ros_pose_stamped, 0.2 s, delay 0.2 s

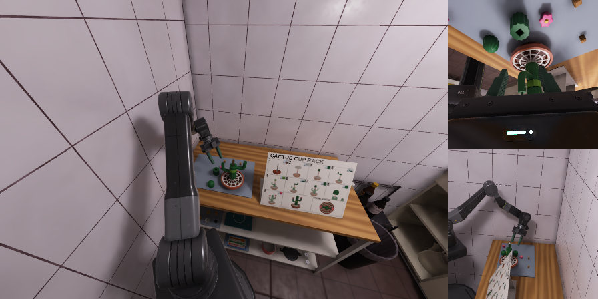R 516 -297 906, -52 -17 -84, 31 -95 0, 57. Camera -92 -40 1542, 68 -35 -65, -45 -89 0
pose: {position: {x: 0.5157, y: -0.2969, z: 0.9062}, orientation: {x: 0.947, y: 0.149, z: -0.282, w: 0.047}}
gripper: {position: 0.0570}

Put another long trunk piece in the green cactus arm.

pose: {position: {x: 0.5260, y: -0.2929, z: 0.8461}, orientation: {x: 0.956, y: 0.095, z: -0.276, w: 0.027}}
